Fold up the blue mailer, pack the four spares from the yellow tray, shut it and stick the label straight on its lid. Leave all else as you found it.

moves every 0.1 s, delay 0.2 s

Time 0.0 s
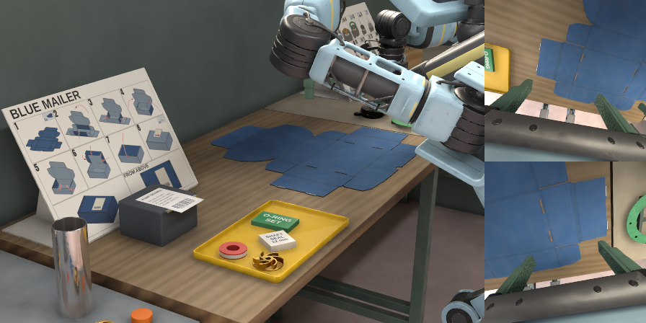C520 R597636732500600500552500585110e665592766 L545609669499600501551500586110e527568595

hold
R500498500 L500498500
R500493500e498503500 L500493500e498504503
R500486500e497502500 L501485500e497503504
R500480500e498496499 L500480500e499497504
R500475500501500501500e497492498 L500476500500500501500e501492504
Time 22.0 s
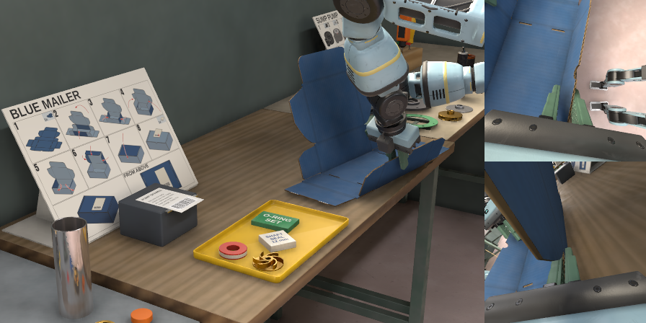C520 R582652719450539422428531562002e679612735 L591651664526586544576511435034e557542601

hold
L497498502
L490491507501500502500e501492498
L484487512502500503500e502489498
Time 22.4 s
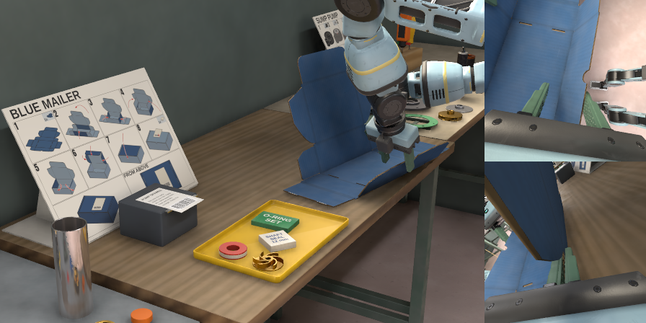C520 R582652719450539422428531562002e679612735 L591651665526586544576511435056e557541602

L485491511e502492500
L490497508e502498501
Re501503500 L493499507e498503498
L493498509501500500500e493512490
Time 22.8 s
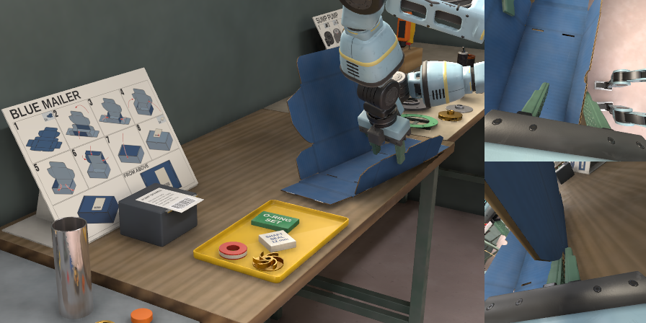C520 R582652719450539423428531562002e679612735 L586648668524586546575514435056e558538602

R501502499500499500500 L491499509e488519482
L488502509e486527478
L484508513e487537481
R503502495501498501500 L476505512503499500500e488542473
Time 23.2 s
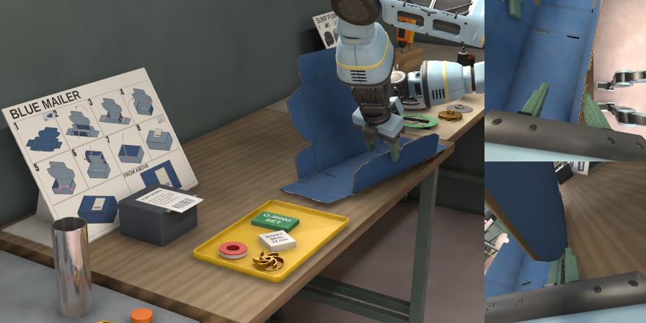C520 R581652719449539423429530563002e679612735 L583648671524586545575513435056e553546595

R504502494504498505500 L466496499507500497500e486541452
R506501493507498509500 L455485485511501496500e489535438
R507501492509497509500 L452481478512501495500e494532436
R507502493510497509500 L454482474511501495500e500526443
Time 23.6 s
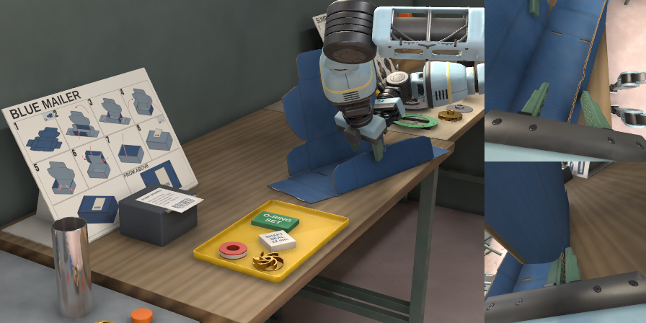C520 R582652718445539426427521565005e684613735 L570646671528581552575515435056e548563577

R507502495509497510500 L461492465507501497500
R507502496508497509500 L465498463503500499500
R505502497 L466503471499500497500
L464503486495500494500
